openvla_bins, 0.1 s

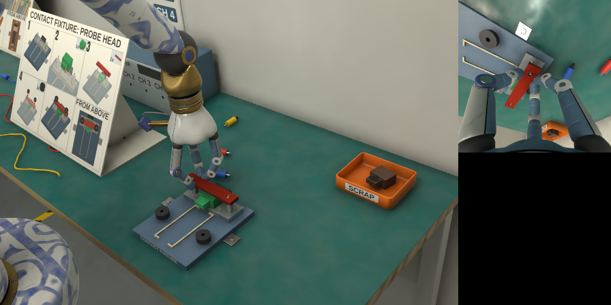R -52 45 993, 15 84 52, 69 -46 56, 11, tips 0 -29 146, 5 3 146, -5 3 146. Base. Camera 651, -11 -82 -57

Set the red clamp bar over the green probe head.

128 129 128 128 128 128 36 128 128 128 128 128 128 128 128 128 128 128 128
